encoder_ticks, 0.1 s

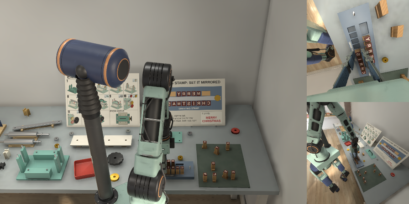R joints -44 25 8 133 -10 23 92, 246 271 857, 0 -1 -100, 52 85 0, 26. Torso joints 357. Base. Camera -286 -713 2015, 37 73 -58, 88 -47 -4
1543,2327,2142,3558,1936,2315,3100,26,357,0,0,2048

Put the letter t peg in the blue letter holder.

1549,2309,2148,3559,1942,2332,3094,26,357,0,0,2048
